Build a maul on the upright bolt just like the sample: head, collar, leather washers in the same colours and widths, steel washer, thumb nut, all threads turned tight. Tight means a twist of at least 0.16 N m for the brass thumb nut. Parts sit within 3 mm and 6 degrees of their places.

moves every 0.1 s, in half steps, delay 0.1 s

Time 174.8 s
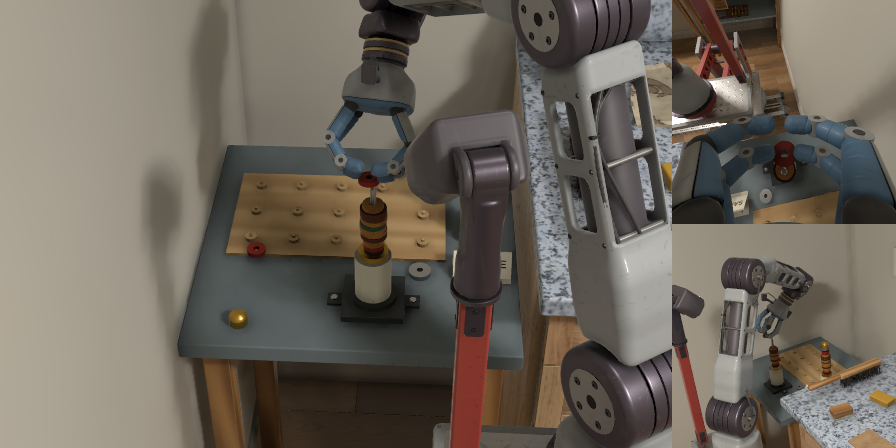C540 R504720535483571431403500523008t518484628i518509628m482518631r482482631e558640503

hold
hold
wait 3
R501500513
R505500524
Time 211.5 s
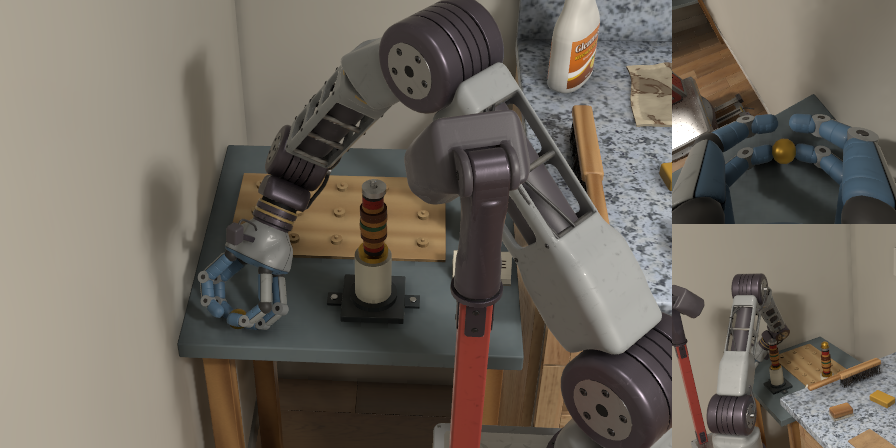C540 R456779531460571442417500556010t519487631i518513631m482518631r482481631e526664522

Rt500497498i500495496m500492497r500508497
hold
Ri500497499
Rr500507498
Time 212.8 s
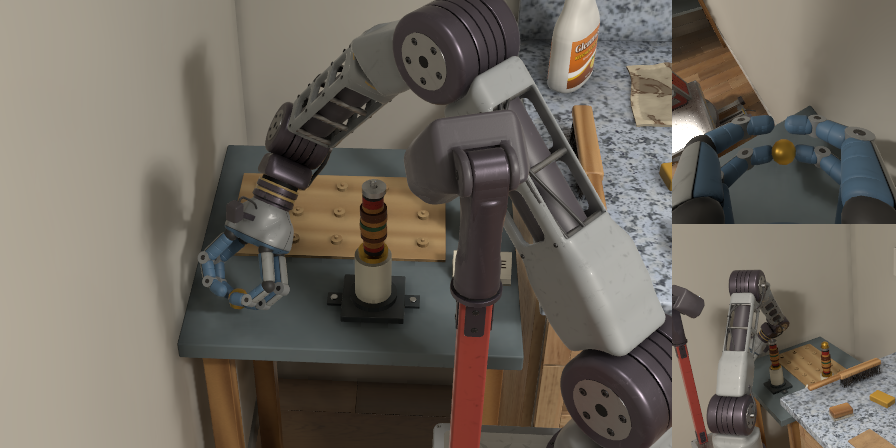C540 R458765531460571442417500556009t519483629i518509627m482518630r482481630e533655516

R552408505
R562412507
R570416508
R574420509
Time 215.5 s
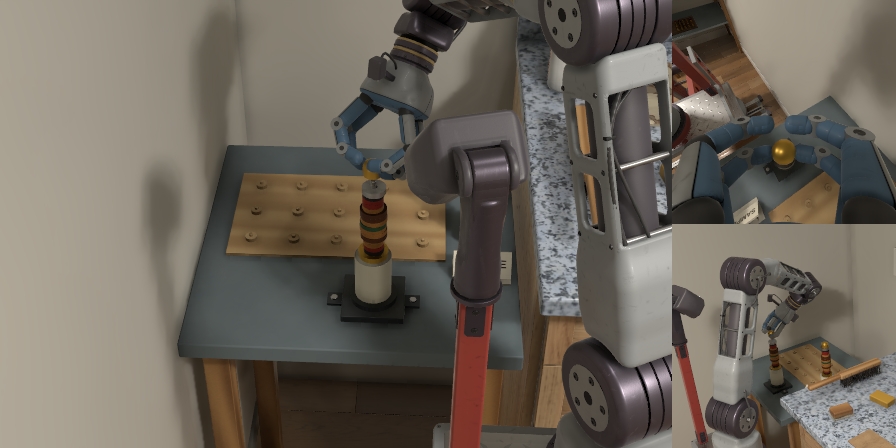C540 R504721542460571441417500556009t519483629i518509627m482518630r482481630e564637500

R500512500
R500510500m500493497
R500508500t500498500i500504501m500497498r500504498
R500506500t500493502i500512503m500504500r500497500
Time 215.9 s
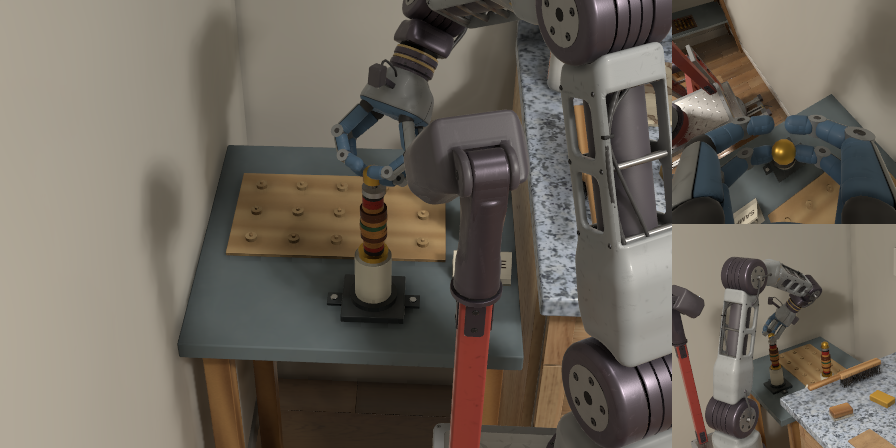C540 R504724542460571441417500556009t519484629i518509627m482518630r482481630e564638501

Rt500491502i500517503m500508500r500493500
R500500500t500492502m500508500r500492500
hold
Rt500498500
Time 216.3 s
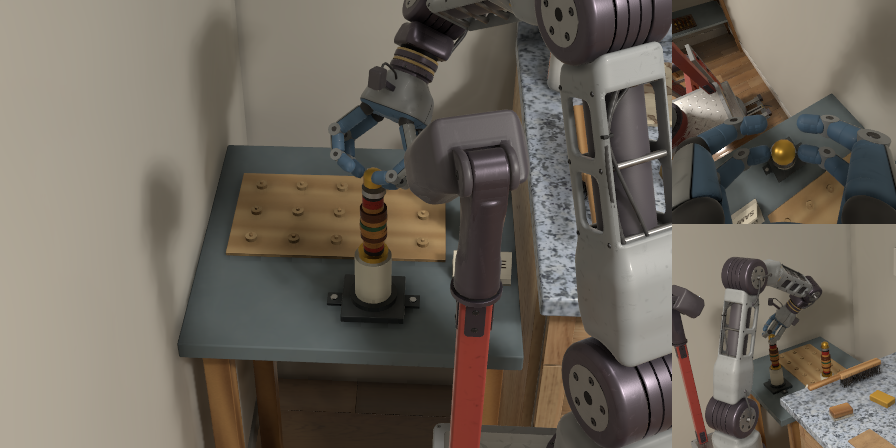C540 R504724542460571441417500556034t519474631i518524630m482525630r482475630e564638501

Rr500499500
R500500500503498496500
R502500502508496493500
R502498502514492491500
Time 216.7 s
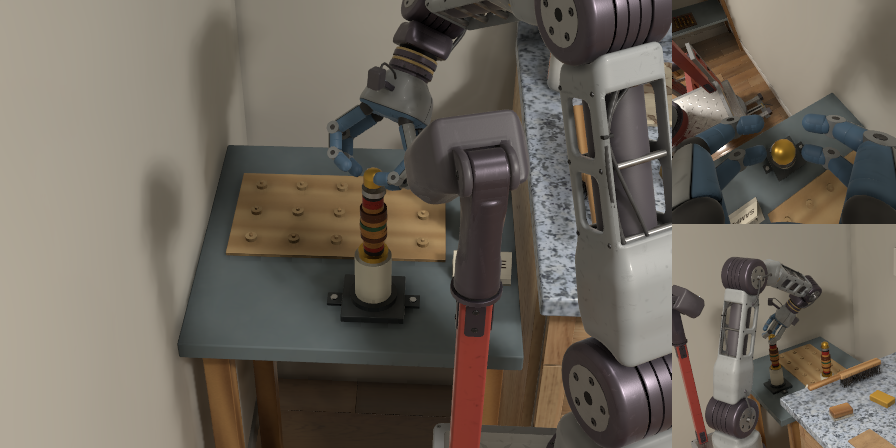C540 R504725542462572442417500555037t519473631i518526630m482527630r482473630e564638501

R502498502521486488500
R500498502526482485500
R502498502528482485500
R502498502530482486500t500504500i500497500m500497500r500503500
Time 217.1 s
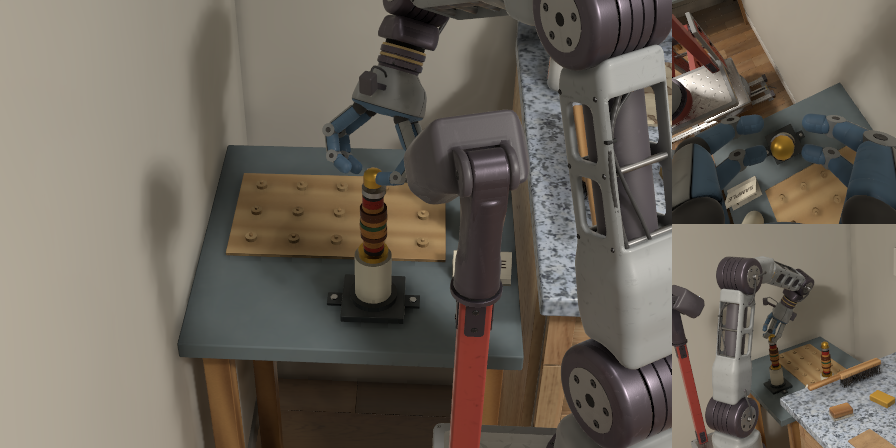C540 R505725542475584452411500545037t519473631i518526630m482527630r482473630e563636496

R502498502530482486500t500502500i500498500m500499500r500501500
R502498502530484486500t500504499i500495499m500495499r500505499
R502496502529484488500t500501500i500498500m500498500r500502500
R502498502531482490500t500500499
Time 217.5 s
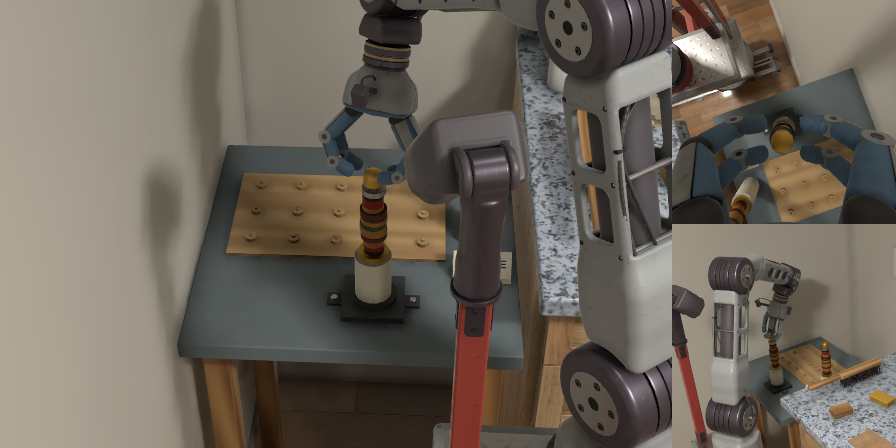C540 R505725543487593466407500536031t519476630i518523630m482524630r482476630e563635491

R502498502531482490500t500502499i500496499m500496499r500504499
R504498501531482490500t500499500i500500501m500500501r500500501
R502498502530482492500t500501500i500497499m500497499r500503499
R502498502528484494500t500500501i500502501m500502501r500499501
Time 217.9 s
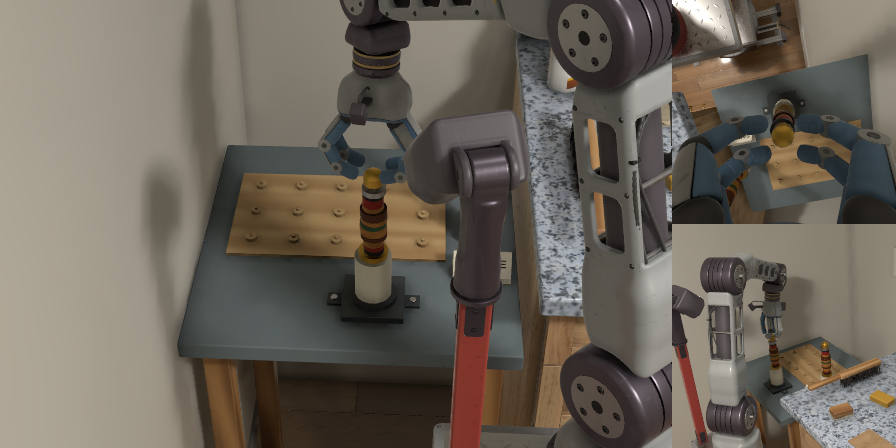C540 R506724544498599488402500522028t519477630i518521630m482522630r482478630e565633483

R502500502523488497500t500500501
R502500500517492497500
Rm500501500
hold
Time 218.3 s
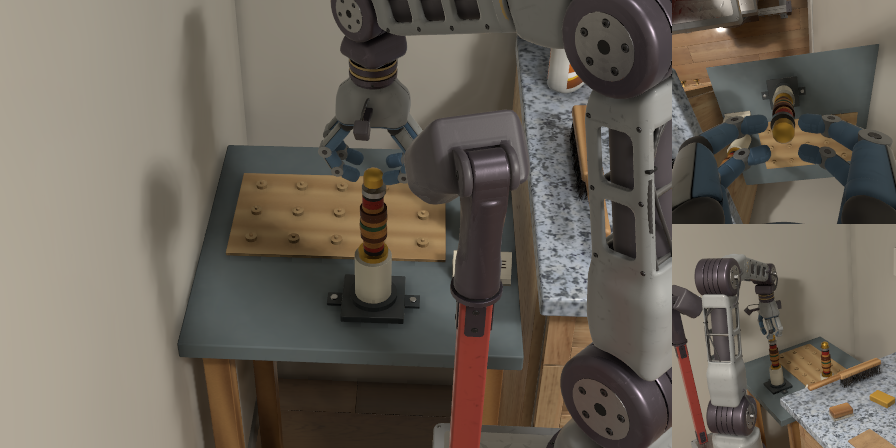C540 R507724545500600501401500515029t519477631i518522631m482523631r482477630e568632479

hold
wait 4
R500500500500454500500
R500500500500408500500t500502500i500498500m500498500r500502500
R500500500500384500500t500506500i500495500m500495500r500505500
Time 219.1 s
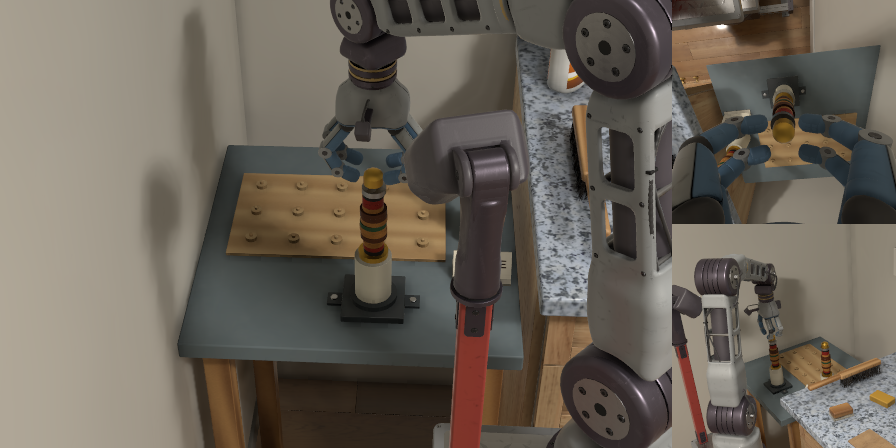C540 R507724545500600500400500496029t519477631i518522631m482523630r482477630e568632479

R500500500500382498500
R500500500500382498500i500495500m500495500r500505500
R500500500500382498500t500502500i500496500m500495500r500504500
R500500500500382500500t500502500
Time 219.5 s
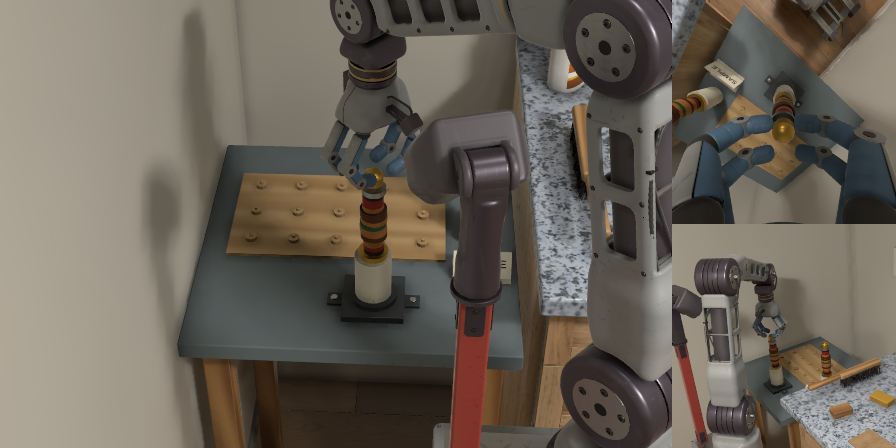C540 R507724545500600500435500424019t519483631i518517631m482518630r482483630e567632479

R500500500500382500500t500499499i500497499m500498499r500502499
R500500500500382500500t500505497i500490495m500491496r500510496
R500502500500386498500t500501500i500499500m500499500r500501500
R500510500500412498500t500504499i500495498m500495498r500505498
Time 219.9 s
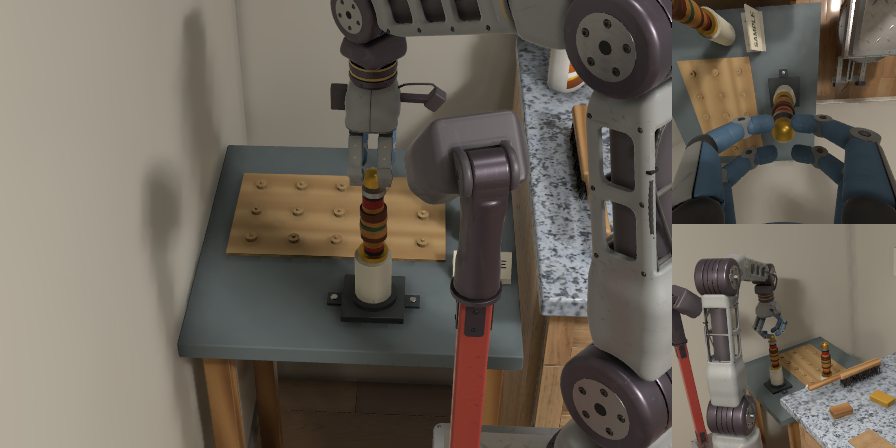C540 R507724545500600500501500400013t519484630i518513630m482514629r482486629e568632479

R500518500500442500500t500499501i500505502m500504502r500496502
R502516500500472500500t500499501
Rr500496502
R500500500i500502501
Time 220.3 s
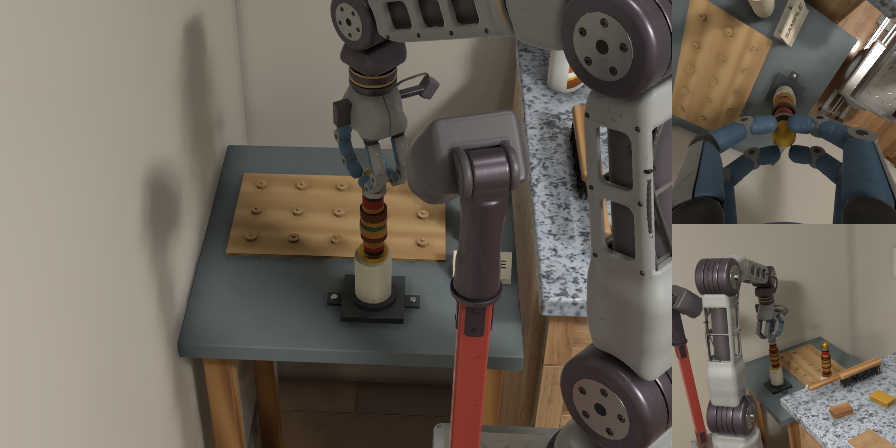C540 R507727545500600500545500411011t519486630i518513629m482513630r482487630e567632479

Rt500503501i500499501m500499501r500501501
Rt500506500i500496500m500496500r500505500
Ri500495500m500495500
Rt500505500i500495500m500495500r500505500
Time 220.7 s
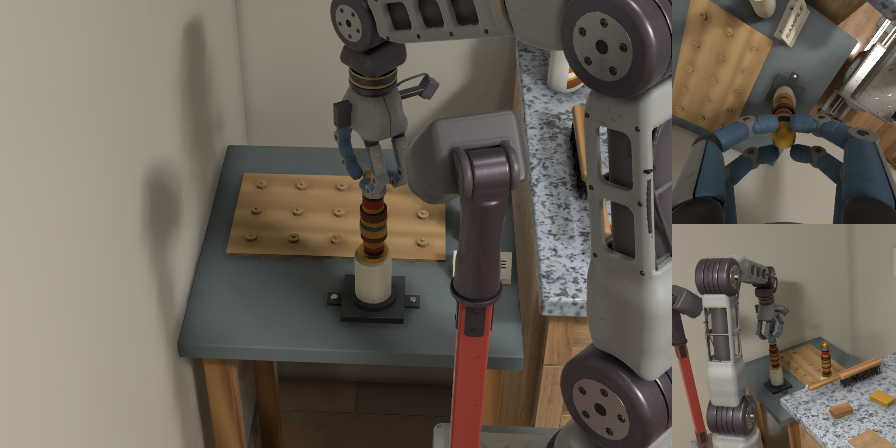C540 R507727545500600500546500411008t519489631i518513630m482513631r482488631e567632479

Rt500504500i500495500m500495500r500505500
Ri500495500m500495500r500505500
Rt500504500i500495500m500495500r500505500
Rt500503497i500494496m500494496r500506496
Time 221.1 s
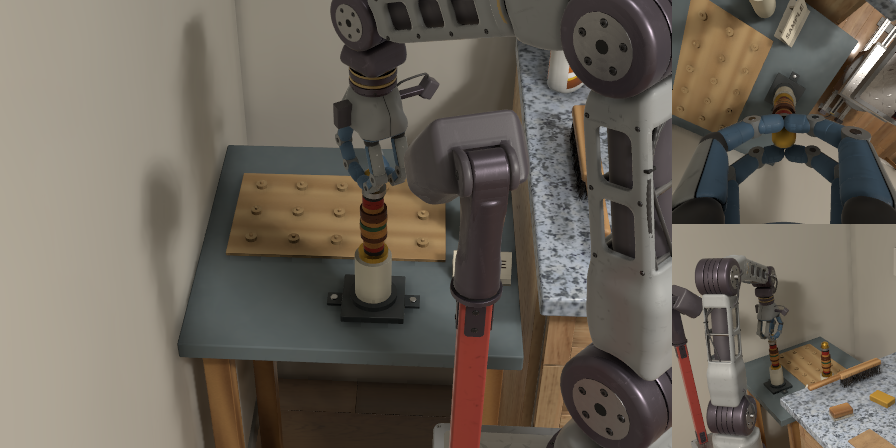C540 R507727545500600500546500411000t519494631i518506630m482506630r482494631e567632479

Rt500511492i500483488m500483488r500517488
Rt500517486i500474479m500475479r500526478
Rt500518485i500474478m500474478r500527477
Rt500517486i500474479m500474479r500526478
Rt500517487
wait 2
R500502500500510500500
R500506500500528500500
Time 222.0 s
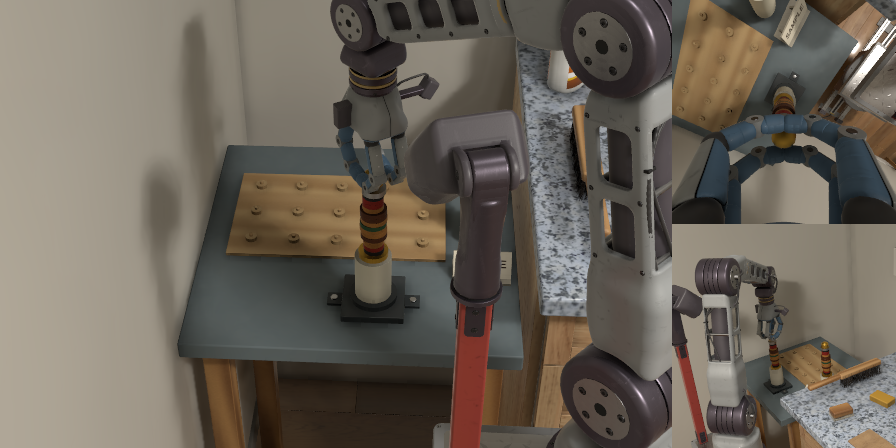C540 R507727545500600501544500410000t519496629i518505629m482505629r482495629e567632479

R500506500500562500500
R500504500500594500500
R500504500500612502500
R500504500500616502500
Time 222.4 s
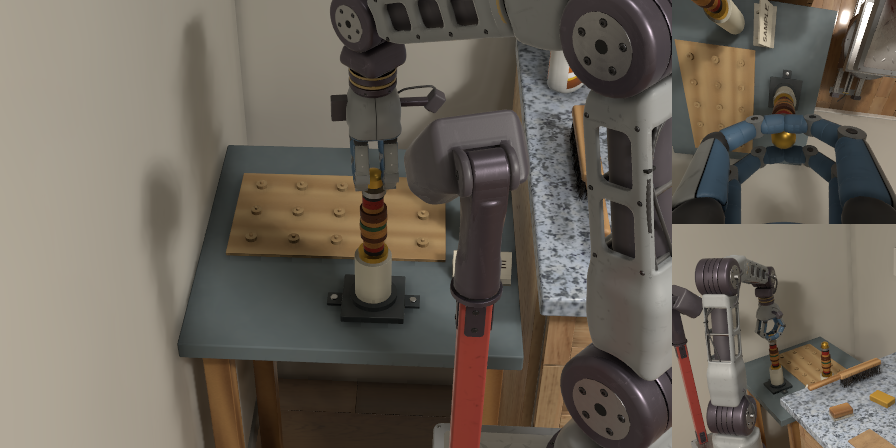C540 R507727545500600501499501400000t519496629i518505629m482505629r482495629e567632479

R500504500500618500500
R500504500500618500500
R500504500500618500500
R500504500500616502500
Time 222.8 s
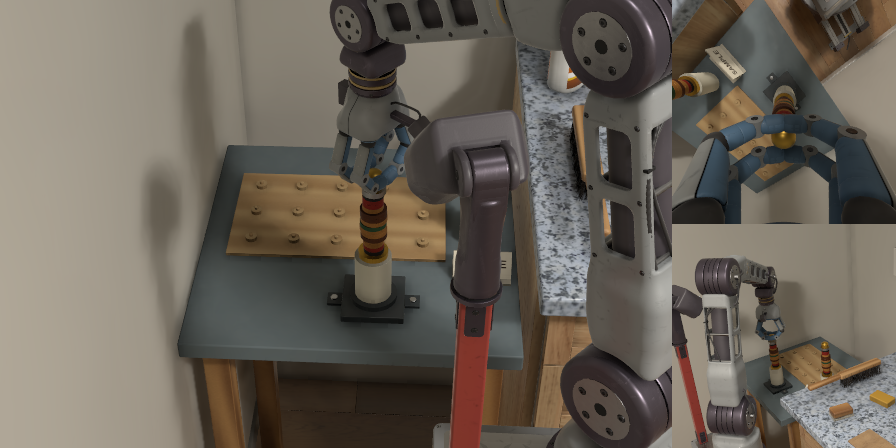C540 R507727545500600501420501440000t519496629i518505629m482505629r482495629e567632479

R500504500500616502500
R502504500500616502500
R500504500500618500500
R500504500500618500500
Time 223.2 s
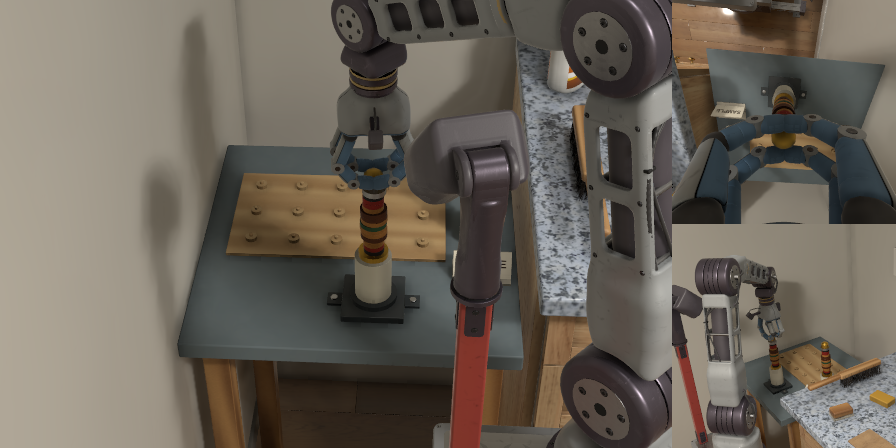C540 R507727545500600501401500516000t519496629i518505629m482505629r482495629e567632479

R500504500500618500500
R500504500500616502500
R500504500500616502500
R500502500500618502500
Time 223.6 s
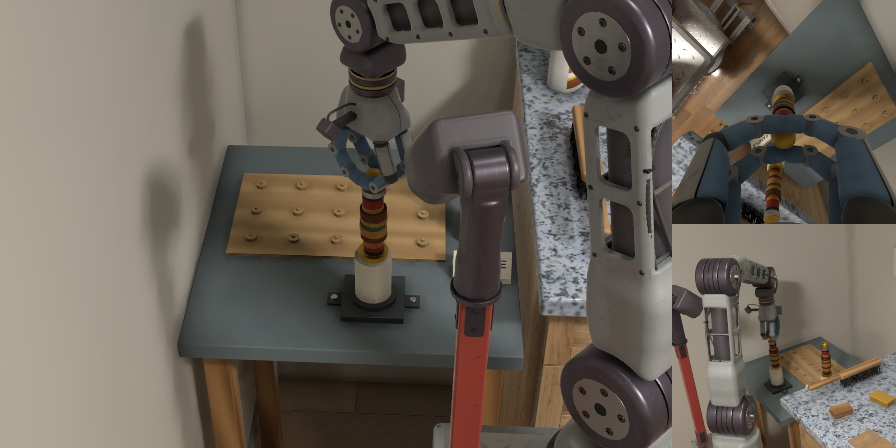C540 R507727545500600500443500582000t519496629i518505629m482505629r482495629e567632479

R500502500500618500500
R500504500500616500500
R500504500500616500500
R500502500500616502500
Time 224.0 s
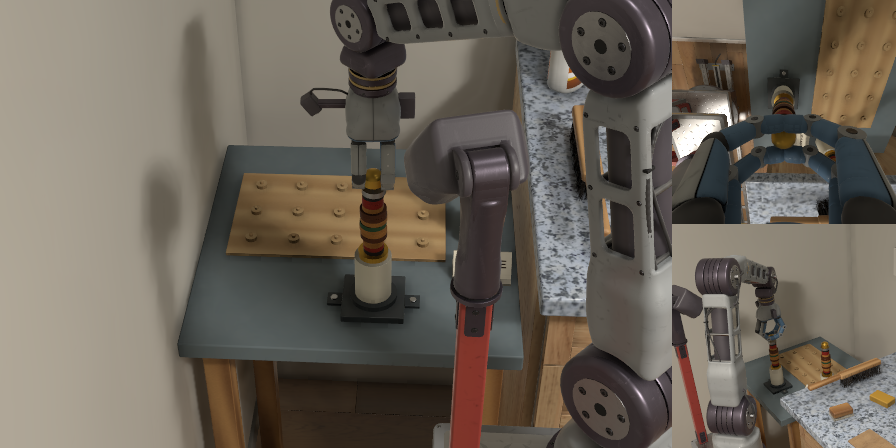C540 R507727545500600500510500599000t519496629i518505629m482505629r482495629e567632479

R500502500500616502500
R500502500500616500500
R500502500500618500500
R500502500500618500500
